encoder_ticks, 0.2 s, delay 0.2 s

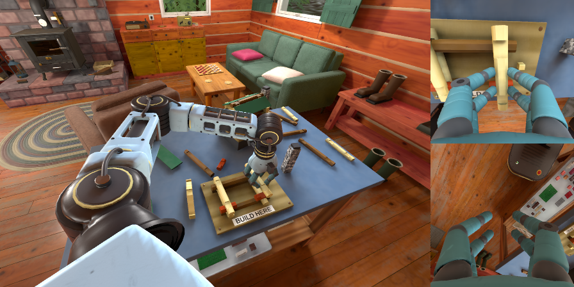R joints 93 54 -82 122 -84 98 138, 396 -174 190, 1 -1 -100, -34 94 -1, 32, tips 19 -24 131, 19 24 131, -19 24 131, -19 -24 131. L joints 79 62 -87 112 -99 83 31, 455 243 79, 6 -3 -100, 94 -34 7, 15, tips 19 14 131, 19 -17 131, -19 -16 131, -19 16 131. Torso joints 665. Base. Head 50 42. Camera 107 65 572, 48 57 -67, 77 -64 0
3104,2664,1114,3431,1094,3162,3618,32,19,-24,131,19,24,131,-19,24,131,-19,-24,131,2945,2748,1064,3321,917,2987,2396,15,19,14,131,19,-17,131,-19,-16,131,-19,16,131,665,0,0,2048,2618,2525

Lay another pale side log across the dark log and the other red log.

3104,2664,1114,3430,1094,3162,3618,32,19,-24,131,19,24,131,-19,23,131,-19,-24,131,2933,2737,1053,3312,900,2976,2374,0,19,3,127,19,1,124,-19,0,124,-19,1,125,665,0,0,2048,2618,2525
